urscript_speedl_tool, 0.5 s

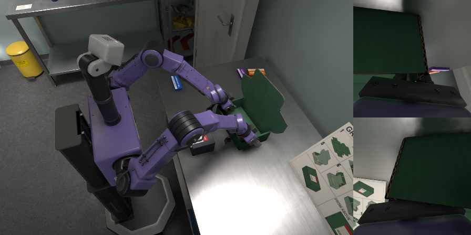R 360 963 579, 62 78 2, -34 24 91, 30. L 274 954 807, 54 77 34, -35 -16 92, 24. Base. Camera 1891, -2 80 61, 100 2 0

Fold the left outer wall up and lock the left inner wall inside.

speedl(in_tool([0.000, 0.000, 0.000, 0.00, 0.00, 0.00]), a=5) # right
rq_move(174) # right
speedl(in_tool([0.013, -0.003, 0.018, -0.02, 0.01, 0.01]), a=5) # left
rq_move(193) # left
set_base([0.000, 0.000, 0.000])
